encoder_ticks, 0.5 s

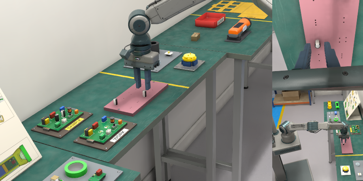R joints -128 -64 -123 83 -57 65 121, 627 -198 57, 1 -1 -100, 96 -26 1, 26. Torso joints 511. Camera 228 1155 700, 27 -86 -42, -96 -27 -7
587,1319,654,2988,1396,2783,3428,26,511

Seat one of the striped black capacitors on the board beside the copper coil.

588,1311,647,2986,1390,2777,3426,26,511
